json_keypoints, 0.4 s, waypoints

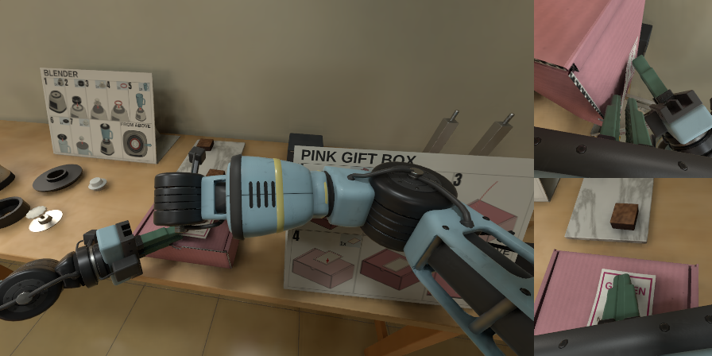R 535 153 93, 63 15 -76, 21 -98 -1, 0. L 448 193 92, 60 -76 -24, 15 -19 97, 9. Base. Head 0 43. Camera 204 -1 477, 73 0 -68, 0 -100 0
{"right": {"points": [458.8, 135.8, 184.1, 532.6, 163.1, 92.9, 536.8, 143.5, 92.7]}, "left": {"points": [376.3, 284.1, 121.1, 450.4, 189.9, 105.9, 446.2, 195.4, 78.0]}, "base": [0.0, 0.0, 0.000], "head": [0.000, 0.747]}

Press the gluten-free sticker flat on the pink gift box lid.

{"right": {"points": [460.9, 135.3, 179.2, 534.3, 161.6, 87.4, 538.5, 142.0, 87.3]}, "left": {"points": [355.2, 311.8, 126.7, 429.1, 217.3, 111.4, 424.8, 223.1, 82.9]}, "base": [-0.1, 0.0, 0.000], "head": [-0.002, 0.747]}
